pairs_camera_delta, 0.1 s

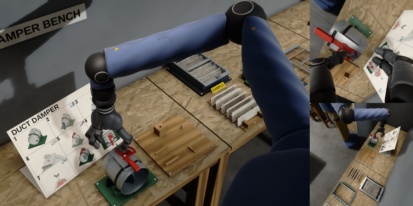R -161 152 1280, 0 73 68, -95 -21 23, 74, tips 0 -51 175, 15 46 176, -15 46 177. Base. Camera 2086, 0 -73 -68

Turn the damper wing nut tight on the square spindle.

position x=-15 y=+5 z=-4 rotation rx=-0.1 ry=+0.1 rz=+0.1 grip=-2 thumb thumb_x=+0 thumb_y=+2 thumb_z=+0 index index_x=+0 index_y=+0 index_z=+0 middle middle_x=+0 middle_y=+0 middle_z=+0 | base forward=+0 left=+0 turn_left=+0.0
